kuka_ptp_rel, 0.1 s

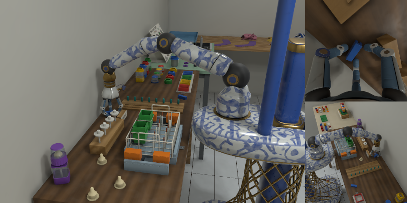R joints 15 65 16 57 -16 59 -120, 670 -82 17, 0 1 -100, -50 87 1, 45, tips 0 -31 146, 26 15 147, -26 15 146. Torso joints 584. Base. Camera 121 1182 686, 23 -88 -41, -97 -24 -1

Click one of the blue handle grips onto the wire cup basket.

GRIP(39.9)
SET_thumb({thumb_x 0.0, thumb_y 2.1, thumb_z 0.0})
SET_index({index_x -2.1, index_y -1.5, index_z 0.0})
SET_middle({middle_x 2.1, middle_y -1.1, middle_z -0.1})
